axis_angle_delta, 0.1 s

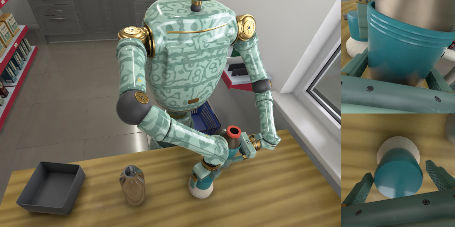R 474 -110 88, 0 0 -100, -19 98 0, 100. L 397 36 89, -21 -96 -18, -98 21 0, 93. Base. Camera 716 -397 817, -61 30 -73, 39 92 5

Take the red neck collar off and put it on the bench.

right position: 0.0 0.1 4.9; rotation: -0.21 0.98 -0.02 0.2
left position: 0.0 0.0 0.0; rotation: -0.62 -0.78 -0.03 0.2; gripper: 8.3
base: 0.0 0.0 0.0
